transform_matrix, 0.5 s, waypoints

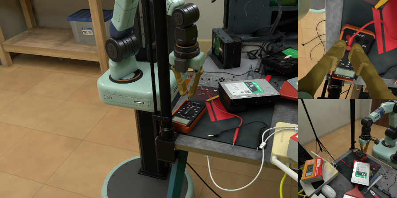R 152 246 70, -3 0 -100, 14 99 -1, 7. Camera 908 479 541, -77 -36 -53, -38 92 -8
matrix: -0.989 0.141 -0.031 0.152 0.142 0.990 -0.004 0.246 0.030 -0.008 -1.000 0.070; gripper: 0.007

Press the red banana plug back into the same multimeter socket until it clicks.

matrix: -0.985 0.167 -0.034 0.151 0.168 0.985 -0.028 0.247 0.029 -0.033 -0.999 0.049; gripper: 0.000
